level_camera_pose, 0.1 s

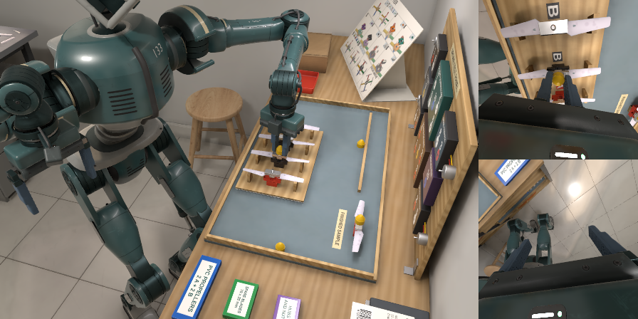R -342 530 554, 0 100 0, -66 0 -75, 110. L 93 735 910, -1 100 0, 81 1 -59, 22. Base. Camera 1589, -2 65 76, 100 3 0
R414632388500600500434500425110 L523684477499600500581501441022 B500500500

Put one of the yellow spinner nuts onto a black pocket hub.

L523685477499600500567501426000
